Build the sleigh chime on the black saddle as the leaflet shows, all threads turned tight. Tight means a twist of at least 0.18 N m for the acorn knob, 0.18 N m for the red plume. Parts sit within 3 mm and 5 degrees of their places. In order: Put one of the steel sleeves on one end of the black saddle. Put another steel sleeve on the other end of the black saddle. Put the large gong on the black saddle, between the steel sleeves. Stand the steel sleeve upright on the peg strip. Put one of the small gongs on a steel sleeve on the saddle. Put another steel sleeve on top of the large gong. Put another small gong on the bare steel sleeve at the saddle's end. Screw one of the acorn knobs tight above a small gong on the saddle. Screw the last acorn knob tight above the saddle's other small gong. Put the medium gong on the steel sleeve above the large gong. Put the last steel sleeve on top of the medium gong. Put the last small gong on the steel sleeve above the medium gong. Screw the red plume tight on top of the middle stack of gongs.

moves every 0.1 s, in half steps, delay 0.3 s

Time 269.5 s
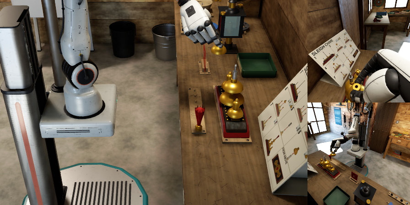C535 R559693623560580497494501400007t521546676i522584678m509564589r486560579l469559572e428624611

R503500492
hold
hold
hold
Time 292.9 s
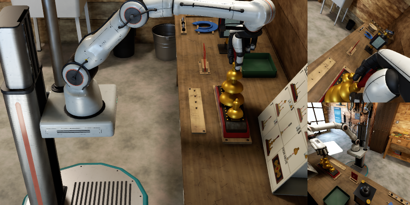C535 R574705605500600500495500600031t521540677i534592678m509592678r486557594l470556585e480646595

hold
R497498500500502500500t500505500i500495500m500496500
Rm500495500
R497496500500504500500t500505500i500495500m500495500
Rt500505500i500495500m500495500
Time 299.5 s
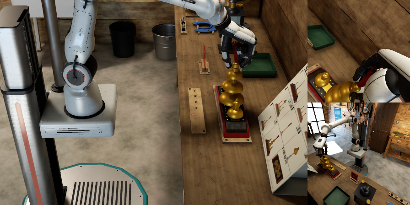C535 R573705605500600499595500532030t521541677i534592678m509592678r486557594l470555585e441626606

R500498500501426501500
R500500500501420501500
R500500500503414503500
R499500499503418503500
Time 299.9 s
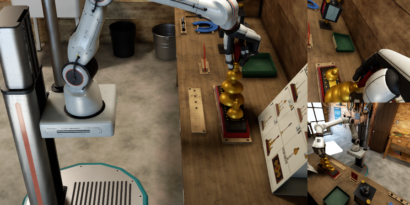C535 R573705605501600499569501573030t521541677i534592678m509592678r486557594l470555585e452629601

R499500499501436504500
R499500501501456504500
R499500501501478504500
hold
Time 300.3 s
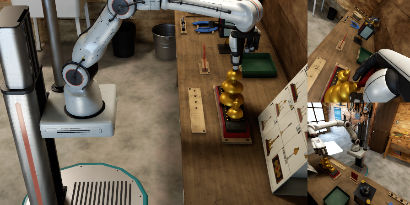C535 R573705604502600499515500599030t521541677i534592678m509592678r486557594l470555585e470639596

R499498501
hold
Rt500505500i500495500m500496500
R497498500500502500500m500495500
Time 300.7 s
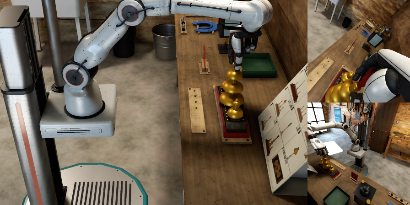C535 R573705604500600500501500600030t521541677i534592678m509592678r486557594l470555585e478645595

R497498500500504500500t500505500i500494500m500495500
R497498500500504500500t500499500i500494500m500495500
R497498500501504499500t500499500i500494500m500499500
Ri500497500
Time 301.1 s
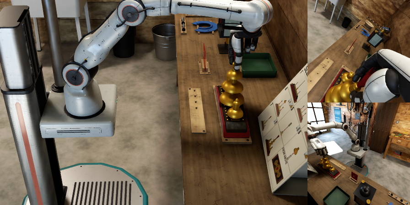C535 R573705605500600500502500600022t521544677i534588678m509588678r486557594l470555585e478645595

R497498497499504499500t501509498i499498499m500497499r500501499l500500499
R499498499500508500500t501515496i498494497m499493497r500500496l501500496
R497498500500522500500r500500496l501501496
R497498500500550500500t501514496i499493497m500493497r500500496l501501496
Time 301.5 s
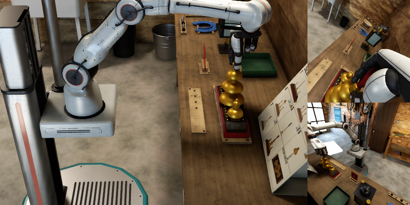C535 R573705605500600500505500600021t521544677i534584679m509587678r486557594l470555585e477644595

R497496500499574499500i499493498m500493497r500500496l501501496
R497496500500584497500t502515496i499492498m500492497r500500496
R496496498500584497500t503517495i498491497m499491496r500501496l500501497
R496496498499578496500t503519494m499490496r500501496l500501497
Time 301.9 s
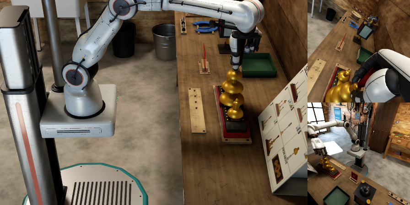C535 R573705605499600500531500595017t520547676i534583678m509586678r486557589l470556580e471639596

R497496500499574496500r499501496l500501497
R497496500499566496500r499501496l500501497
R497496500497560497500
R497496500497556497500r500502498l500501498
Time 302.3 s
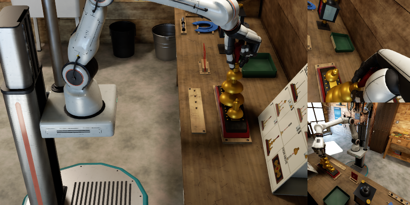C535 R573705605499600501580501561016t520547676i534583678m508585677r486558584l470558576e452629601

R497496500499554499500
R497496500499552499500
R497496500497550500500i498490497r499502499
R499496501497550500500
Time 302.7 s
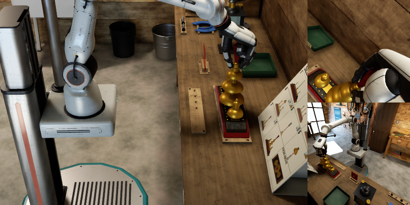C535 R573705605500600501598500520015t520548676i534584678m508585677r486559580l469559573e441626605

R499496501499552501500
R499496501499554501500
R499496501499556501500
R499496501499564501500
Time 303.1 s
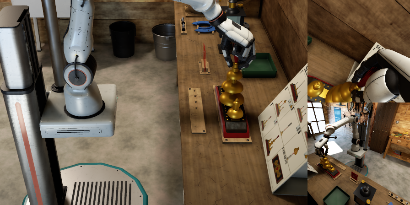C535 R573705605500600501598500481015t520548676i534583678m508585678r485561580l469559572e437625608

R499496501499574501500
R499496501499582501500
R499498501499586501500
R500498500500586503500t504517495
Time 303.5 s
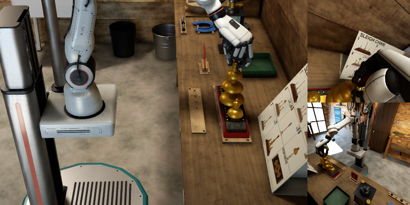C535 R573705605500600501580500440015t520548676i534583678m508585678r485561579l469559572e440626610

R499496499498584504500
R499498499498582504500
R497498500501582504500
R497498500503570503500
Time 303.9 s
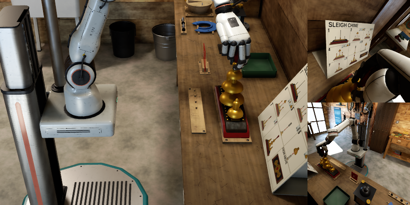C535 R573705605502600500529500404015t520547676i534583678m508585677r485561579l469559572e454630614

R499498499503554503500
R497498500501534504500
hold
R497498500501504501500
